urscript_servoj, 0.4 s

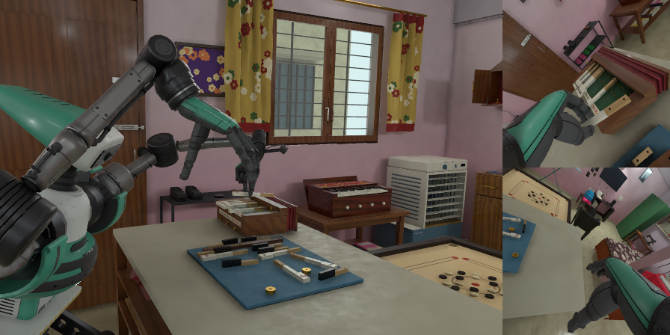R joints 142 56 -75 98 -87 105 -138, 482 -240 359, 0 0 -100, 100 0 0, 96, tips 15 -12 123, 21 106 124, 4 106 125, -13 107 122, -28 104 102. L joints 148 50 -133 65 83 -110 104, 546 521 179, -6 -3 -100, 29 -96 1, 10, tips 15 -34 124, 24 -59 125, 6 -59 125, -9 -41 60, -22 -41 54. Torso joints 146. Base. Camera 529 -940 466, 1 99 -13, 100 -1 2
servoj([2.4861, 0.9760, -1.3117, 1.7090, -1.5262, 1.8352, -2.4012]) # right
rq_move(0) # right
set_thumb([0.015, -0.012, 0.123]) # right
set_index([0.021, 0.106, 0.124]) # right
set_middle([0.004, 0.106, 0.125]) # right
set_ring([-0.013, 0.107, 0.122]) # right
set_little([-0.028, 0.104, 0.102]) # right
servoj([2.5799, 0.8698, -2.3225, 1.1342, 1.4431, -1.9182, 1.8174]) # left
rq_move(229) # left
set_thumb([0.015, -0.034, 0.124]) # left
set_index([0.024, -0.059, 0.125]) # left
set_middle([0.006, -0.059, 0.125]) # left
set_ring([-0.009, -0.041, 0.060]) # left
set_little([-0.022, -0.041, 0.054]) # left
set_torso([0.146])
set_base([0.000, 0.000, 0.0000])

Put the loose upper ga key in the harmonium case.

servoj([2.4878, 0.9770, -1.3105, 1.7093, -1.5251, 1.8370, -2.4015]) # right
servoj([2.4220, 0.8867, -2.2771, 1.0127, 1.4043, -1.8633, 1.8626]) # left
rq_move(255) # left
set_thumb([0.016, -0.040, 0.123]) # left
set_index([0.023, -0.057, 0.125]) # left
set_middle([0.006, -0.057, 0.124]) # left
set_ring([-0.010, -0.041, 0.060]) # left
set_little([-0.021, -0.041, 0.054]) # left
set_base([0.000, 0.000, -0.0002])
